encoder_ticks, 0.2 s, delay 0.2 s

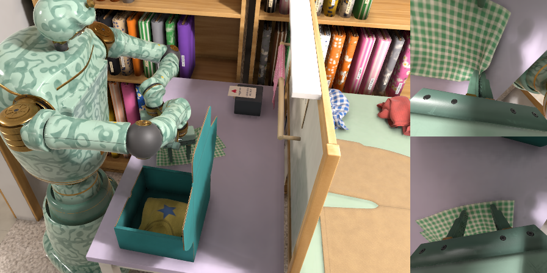R joints 104 4 -113 97 -113 80 138, 423 31 28, 0 0 -100, -93 -38 0, 52. L joints 66 41 -82 138 96 -117 64, 324 127 22, 6 -5 -100, -93 -38 -3, 4. Torso joints 250. Base. Camera 663 -865 944, -12 74 -66, 99 16 0
3226,2094,768,3149,758,2954,3615,52,2798,2519,1110,3621,3136,715,2775,4,250,0,0,2048

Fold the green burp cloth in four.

3216,2089,759,3130,753,2948,3607,52,2798,2519,1111,3621,3136,716,2774,1,250,0,0,2048
